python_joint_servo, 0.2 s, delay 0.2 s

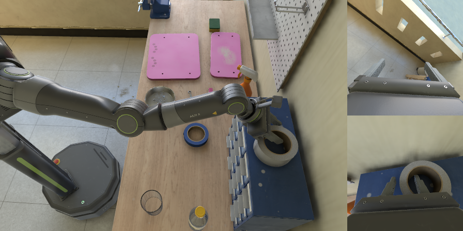R joints 55 62 33 24 -59 -163, 621 -814 333, 47 -58 -66, -78 -63 0, 51. L joints 21 115 94 -97 82 84, 459 625 547, 48 48 -73, 88 -32 36, 110. Torso joints 829. Camera 161 -888 1002, 33 42 -84, 75 -66 -3
right.servo_j([0.959, 1.089, 0.582, 0.426, -1.027, -2.852])
right.gripper.move(0.051)
left.servo_j([0.365, 2.005, 1.646, -1.694, 1.425, 1.466])
left.gripper.move(0.110)
torso.move(0.829)

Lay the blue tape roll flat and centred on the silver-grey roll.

right.servo_j([0.946, 1.097, 0.613, 0.433, -1.046, -2.840])
right.gripper.move(0.058)
left.servo_j([0.367, 2.004, 1.646, -1.695, 1.427, 1.466])
